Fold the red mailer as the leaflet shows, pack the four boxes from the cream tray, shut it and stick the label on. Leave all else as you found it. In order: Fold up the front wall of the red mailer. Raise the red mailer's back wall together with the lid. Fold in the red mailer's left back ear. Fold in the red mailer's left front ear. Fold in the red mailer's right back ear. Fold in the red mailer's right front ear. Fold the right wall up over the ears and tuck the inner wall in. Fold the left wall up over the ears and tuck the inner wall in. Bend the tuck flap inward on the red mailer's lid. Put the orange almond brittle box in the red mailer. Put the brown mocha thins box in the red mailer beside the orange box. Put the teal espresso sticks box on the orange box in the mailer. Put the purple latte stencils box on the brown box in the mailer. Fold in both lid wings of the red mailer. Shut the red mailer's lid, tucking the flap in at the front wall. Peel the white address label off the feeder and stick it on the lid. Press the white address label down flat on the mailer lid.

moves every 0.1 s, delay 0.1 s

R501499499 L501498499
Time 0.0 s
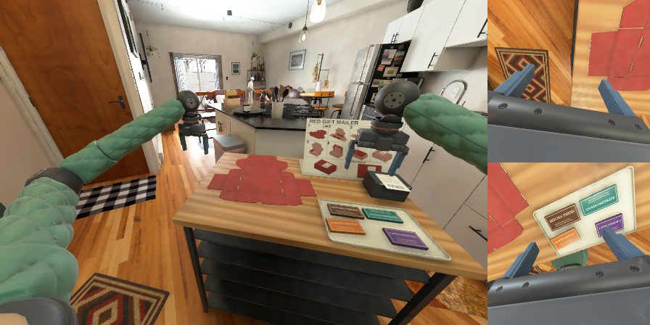C527 R600566364500600500593500463110e673564276 L444575423500600500593500463110e354572351 E522527

R501498499 L501497499
R500495498e498499503 L500495499e505499504
R500491498e498495503 L500491498e504495503
R500487498e498491503 L500487498e504490503
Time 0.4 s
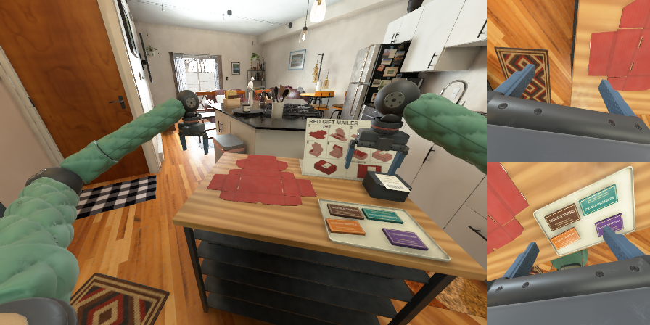C527 R600566364500600500593500463110e673565276 L444575423500600500593500463110e354572351 E522527

R501485499e498488503 L501484498e505488504
R501482499e498484503 L501481499e505485504
R501478499e498481503 L501477499e505481504
R500474498e498478503 L500473499e504477504
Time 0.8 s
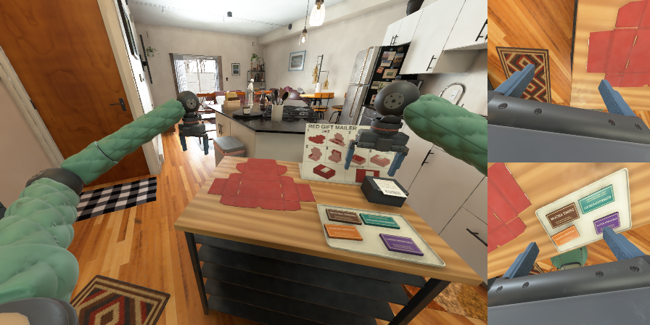C527 R600567364500600500593500463110e673566276 L444575423500600500593500463110e354573351 E522527

R500471498e497478505 L500470498e505478505
R500472498e497480505 L500472498e506481505
R500474499e497479504 L501473499e506481505
R501476499e498479503 L501475499e505480504
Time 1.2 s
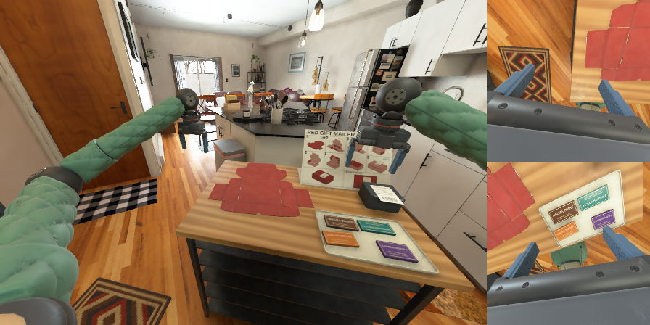C527 R600564364500600500593500463110e673564276 L444573423500600500593500463110e355572351 E522527

R501476499e498479503 L501476498e505479504
R501475498e498479504 L500475498e505479504
R500476498e498480504 L500476499e505480504
R500476499e498480504 L500476499e505480504
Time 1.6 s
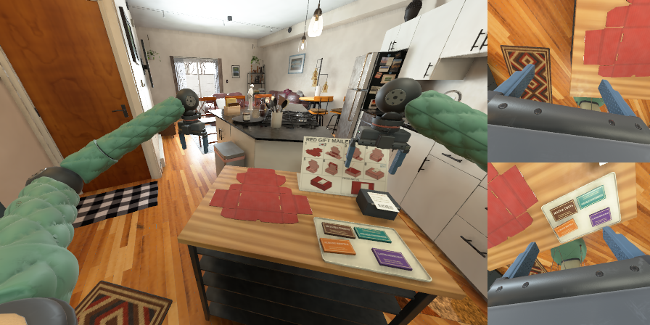C527 R600564364500600500593500463110e673564276 L444573423500600500593500463110e355572351 E522527

R501476499e498480504 L501476498e505480504
R501477499e498480503 L501476498e505481504
R501476498e498479503 L501475498e505480504
R500475498e498479504 L501474499e505478504
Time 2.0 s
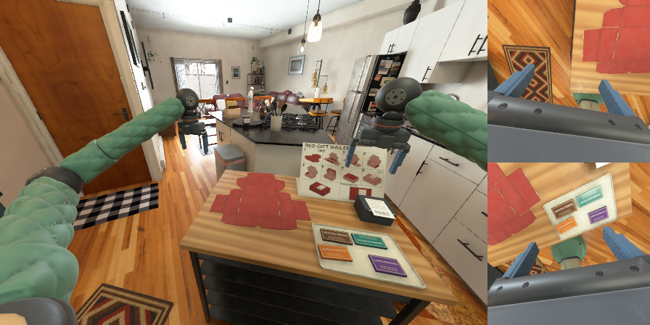C527 R600565364500600500593500463110e673564276 L444573423500600500593500463110e355572351 E522527

R500477498e498480504 L500476499e505479504
R500476499e498479504 L500475499e506479505
R501476499e498480504 L500476498e505481504
R501477498e498481504 L501477498e505482504
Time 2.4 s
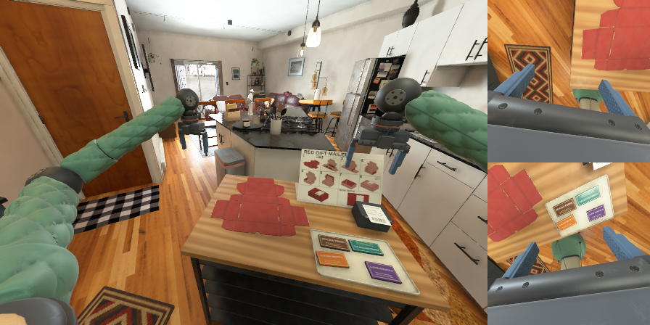C527 R600564364500600500593500463110e673564276 L444573423500600500593500463110e354572351 E522527

R501478498e498482504 L501477498e506482505
R501480498e498484504 L501479498e506484505
R500482498e497485504 L501481499e505485504
R500480498e497483504 L501479499e505483504
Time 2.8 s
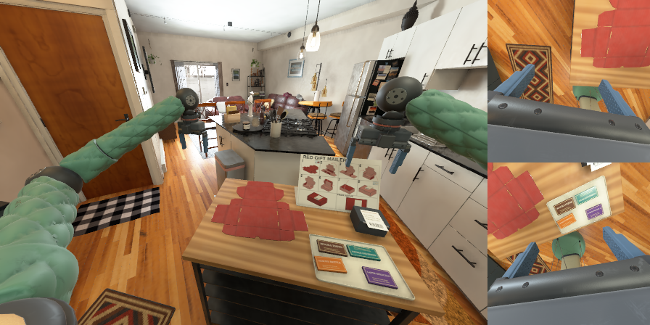C527 R600564363500600500593500463110e673564276 L444573423500600500593500463110e354572351 E522527

R500476499e497479504 L500476498e505480504
R501474498e497478504 L500474498e506479505
R501474498e497478504 L500474498e506478505
R501474498e497478504 L501473498e506478505
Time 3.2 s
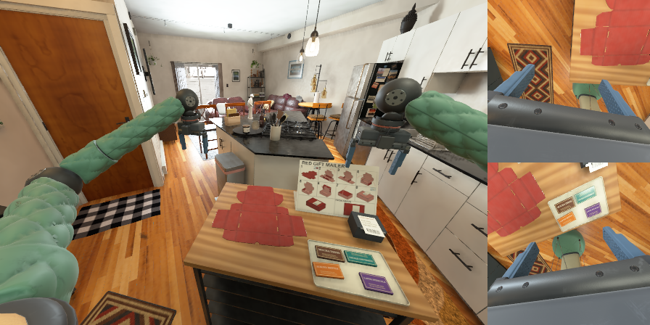C527 R600565363500600500593500463110e673565275 L444573423500600500593500463110e354573350 E522527

R501476499e497479504 L501475498e506479505
R500474499e497478504 L501474499e506478505
R500476498e497479504 L501475498e506479505
R500475498e497479504 L500474498e506479505
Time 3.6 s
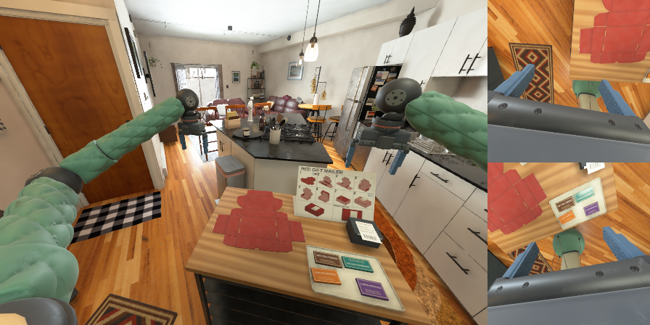C527 R600565363500600500593500463110e673565275 L444573423500600500593500463110e354572350 E522527

R501475498e497478504 L501474498e506479505
R501475498e497478504 L501474498e506478505
R501476498e498478504 L501475498e506479505
R501478498e497481504 L500478498e506481505
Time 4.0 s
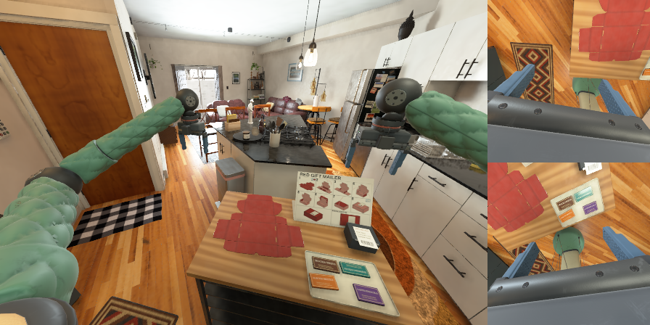C527 R600565363500600500593500463110e673565275 L444573423500600500593500463110e354572350 E522527

R500481498e498482504 L500481499e505482504
R500484498e498485504 L501484499e505484504
R501488498e497490504 L501487498e506490505
R501492498e497496505 L501491498e505496504
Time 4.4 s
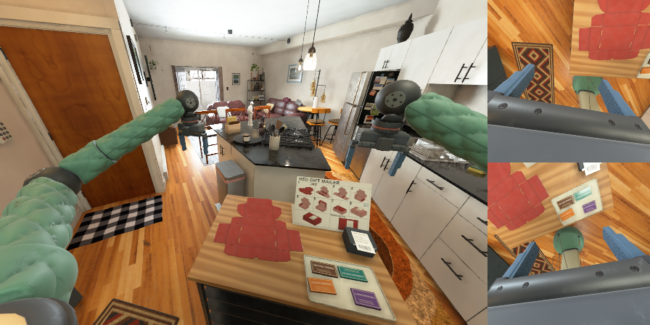C527 R600566363500600500593500463110e673564275 L444575423500600500593500463110e354572350 E522527

Re496500506
hold
hold
B501501500
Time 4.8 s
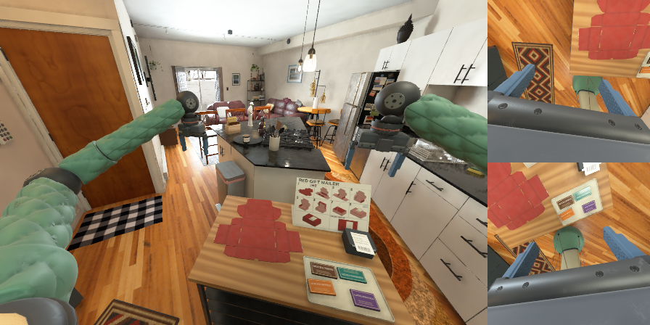C527 R600567363500600500593500463110e673564275 L444575423500600500593500463110e354571350 E522527

B504506500
B509513499
B514519498
B518525498
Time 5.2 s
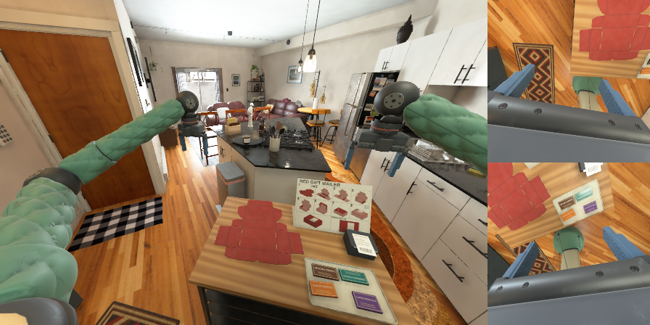C527 R600566364500600500593500463110e673565276 L443574423500600500593500463110e353572350 E522527

B522531499
B525536498
B528540498
R499497498 B530541498
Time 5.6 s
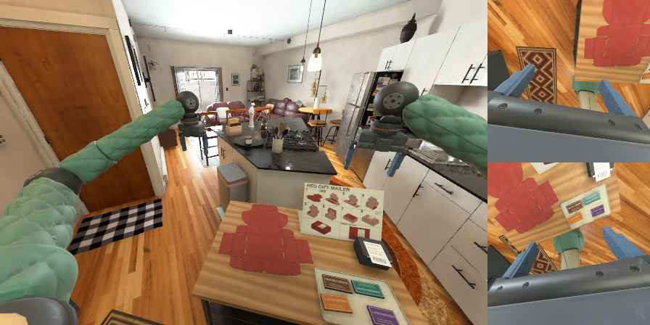C527 R600567364500600500593500463110e674564274 L444575423500600500593500463110e355572348 E522527

B531543498
B531544497
B530543497
B529541498
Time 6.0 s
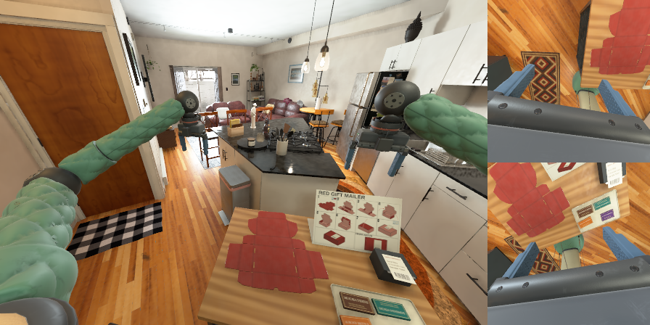C527 R600566363500600500593500463110e675564273 L444575423500600500593500463110e355571347 E522527

B527538498
B525535498
B521529499
B516522499
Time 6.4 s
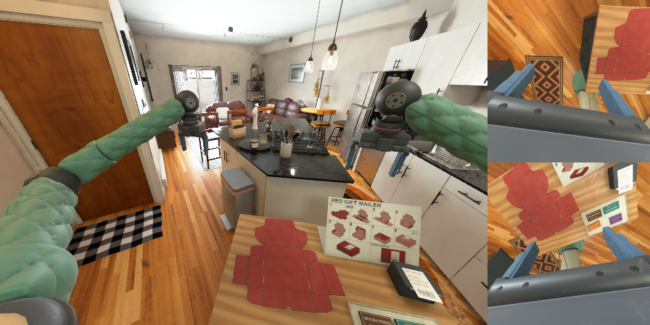C527 R600566363500600500593500463110e675564272 L444575422500600500593500463110e355571347 E522527

L502496496 B512517499
B507510499
hold
hold
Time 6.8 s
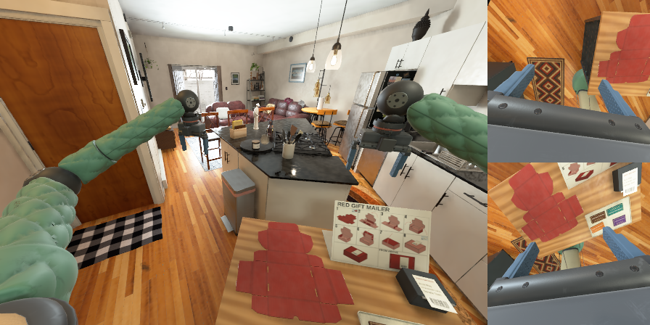C527 R601566362500600500593500463110e675564273 L444575422500600500593500463110e354571348 E522527

hold
hold
hold
hold
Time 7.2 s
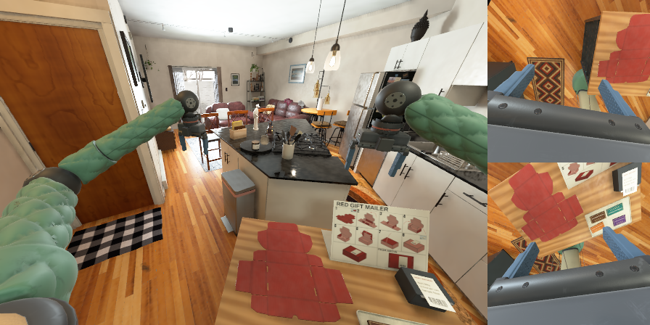C527 R600566363500600500593500463110e673564275 L444575423500600500593500463110e353571350 E522527

hold
hold
hold
L501498497 E495506
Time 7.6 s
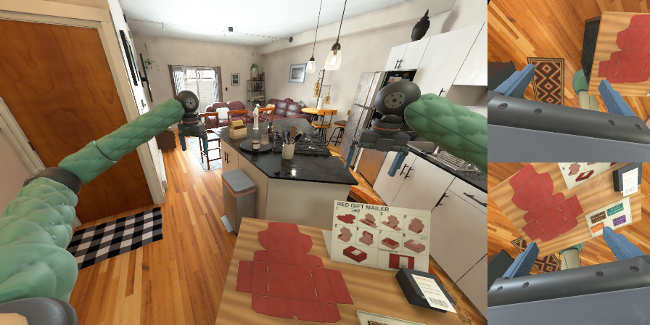C527 R600566363500600500593500463110e673564275 L444575423500600500593500463110e354571349 E522527

E476527
R500499499 E449558
E424586
E414597
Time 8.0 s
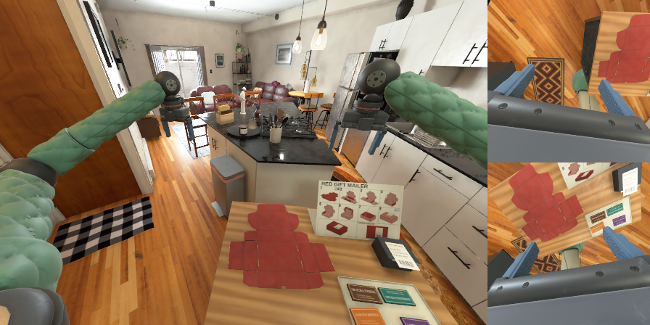C535 R584563375500600500596500474110e667561295 L421572416500600500596500473110e340568333 E515534

E424586
E451556
hold
hold
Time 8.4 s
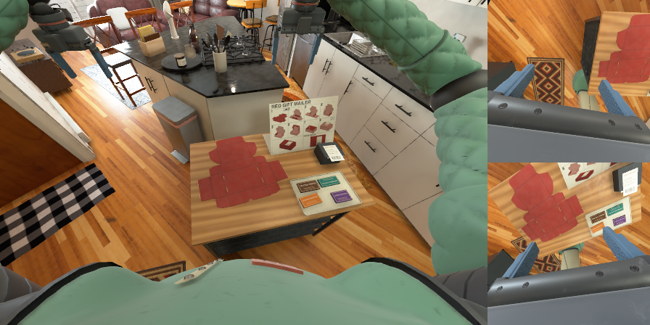C554 R537556397500600500600500503110e640554345 L370565389500600500600500503110e317561286 E498553

hold
L501498499
hold
hold
R494520497501491502500e504496497 L525517490500506500491e499491500
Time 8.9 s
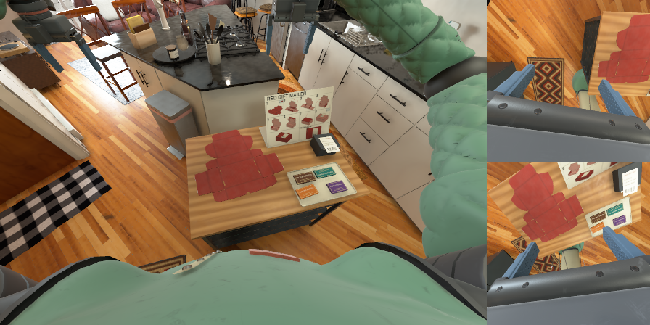C555 R534556398500600500600500505110e638554347 L367565387500600500600500504110e316561283 E497554

R488541495503481504500e512490492 L547536482499512499481e499491499
R486553493504477505500e514490490 L559545476499516499500e501504502
R486550494504477506496e507504494 L558544477499516498488e504515508
R484551495503477506500e500523499 L557545478499516498500
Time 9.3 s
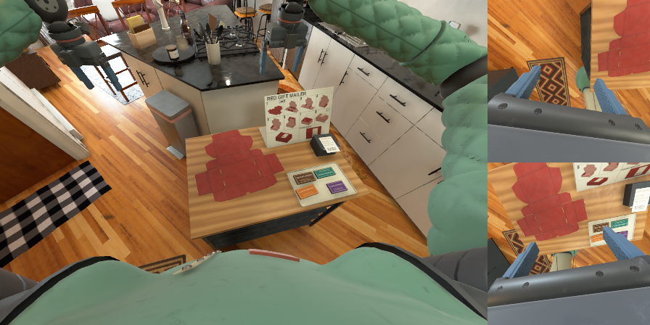C555 R529573396495600503596504529110e643551344 L385580380501600499599499487082e315559281 E497554

R483552495503477506495e497532500 L556546479499515498490
R483553495504477506500e497534499 L557546478499515498500
R484553494504476506500e498532498 L559547476499516498491
R485550493504477505500 L557545477499516498500
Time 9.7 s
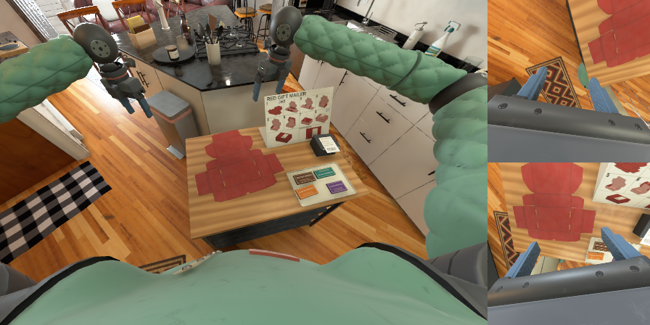C555 R521598394485599504577509563105e644563342 L411602370503600497593496463063e318568287 E497554

R484550493504477505500 L558545476499516498490
R484551493504477506500 L558545477499515499500
R484552493503477506496 L558546477500515499491
R484550494503478506500e491528499 L556544478500515498500
